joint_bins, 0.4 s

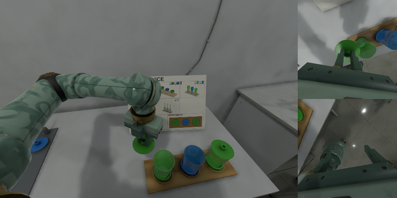R joints 65 83 -33 141 153 -136 111, 324 -336 235, 0 -2 -100, -4 -100 2, 102. L joints 94 46 -79 130 131 -121 127, 390 166 173, -1 1 -100, 2 -100 -1, 20. Torso joints 248. Base. Head 27 37. Camera 182 40 541, 71 36 -60, 46 -89 0

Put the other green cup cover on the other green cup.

130 127 127 128 130 126 130 236 145 80 121 101 136 130 153 28 127 128 128 128 128 128
